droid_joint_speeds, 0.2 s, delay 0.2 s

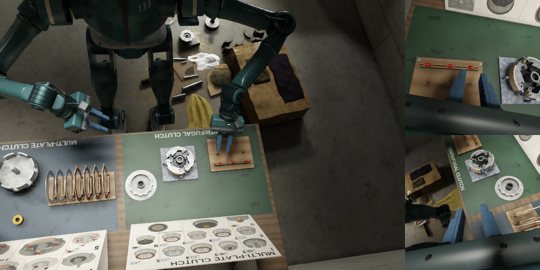R joints 52 45 -40 118 -89 81 -22, 419 -94 1025, 10 66 -75, 99 -14 1, 29. L joints 68 75 -85 120 -133 49 51, 495 304 910, 64 -11 -76, -16 -99 1, 24. Torso joints 389. Base. Camera 870 35 2036, -35 17 -92, 13 98 13

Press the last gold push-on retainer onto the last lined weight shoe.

[0.00, 0.00, 0.00, 0.01, 0.00, 0.00, 0.00, 0.74, -0.19, 0.01, -0.07, -0.17, -0.21, -0.24, 0.12, 0.78, 0.000, 0.000, 0.000, 0.00]
